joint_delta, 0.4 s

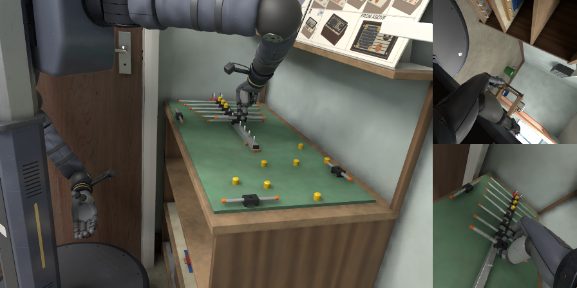R joints 96 75 -122 107 104 -31 -31, 473 -312 869, 0 0 -100, 64 77 0, 9, tips 15 29 124, 15 61 125, 7 45 63, -10 43 56, -22 42 51. L joints -6 4 -58 43 104 -70 12, 0 -103 621, -67 -57 48, 5 61 79, 96, tips 15 12 123, 21 -106 124, 4 -106 125, -13 -107 122, -28 -104 102. Torso joints 694. Base. Camera -488 -865 1217, 77 51 -38, 58 -81 9

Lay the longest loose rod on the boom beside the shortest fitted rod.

R501495493504467507531491t502516495i502484494m500500501r500500500l500500500 B500500500
